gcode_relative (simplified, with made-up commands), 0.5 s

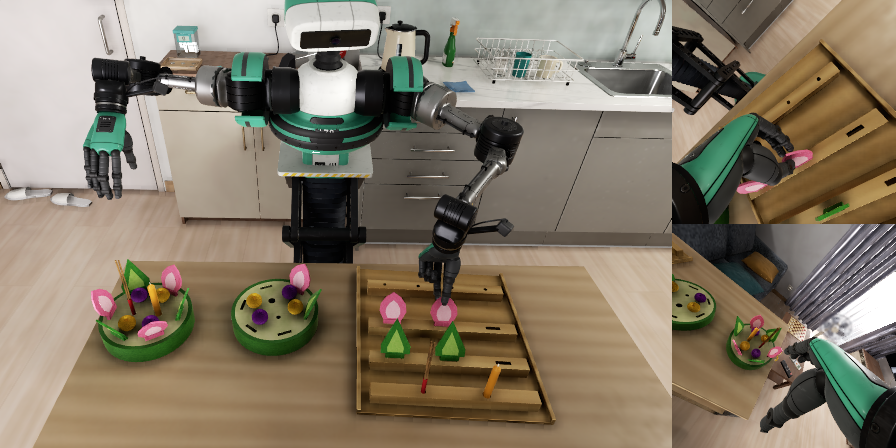R 392 -439 1092, 0 0 -100, 100 0 0, 96, tips 15 -12 123, 21 106 124, 4 106 125, -13 107 122, -28 104 102. L 561 252 913, 47 -3 -88, 88 -5 47, 10, tips 15 -34 124, 24 -58 126, 6 -58 126, -10 -40 66, -22 -39 59. Base. Camera 1265 -19 1630, -80 4 -60, 2 100 3

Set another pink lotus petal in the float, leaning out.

T2 G91 G1 X3.4 Y-0.2 Z-7.6 A-0.2 B-0.2 C0.0 S0.0
T2 M100 (thumb) 0.6 -4.3 -1.2
T2 M100 (index) 0.4 5.2 -0.8
T2 M100 (middle) 0.0 3.8 -1.1
